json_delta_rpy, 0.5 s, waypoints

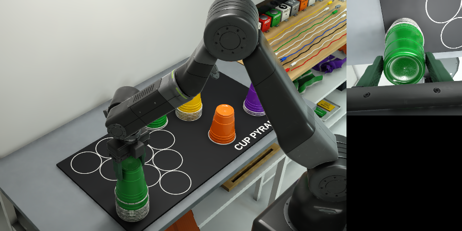R 505 247 189, 0 0 -100, 0 -100 0, 69. Base. Camera -198 806 1143, 53 -55 -65, -70 -71 2

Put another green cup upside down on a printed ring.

{"arm": {"position": {"x": 11.9, "y": -10.7, "z": 110.5}, "rotation": {"roll": 0.1, "pitch": 0.0, "yaw": 0.0}, "grip": 0.59}}
